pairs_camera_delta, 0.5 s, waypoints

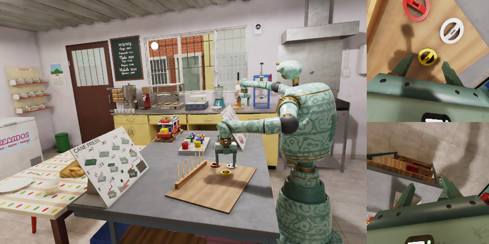R 579 -158 2110, 7 98 21, 97 -11 22, 69. L 227 229 1189, 5 97 23, 100 -3 -8, 76. Base. Camera 1413, -7 -97 -21

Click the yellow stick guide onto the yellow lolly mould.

R: position x=+0 y=+0 z=+0 | L: position x=+2 y=+38 z=+6 rotation rx=-0.5 ry=+0.0 rz=+0.0 | base forward=+0 left=+0 turn_left=+0.0
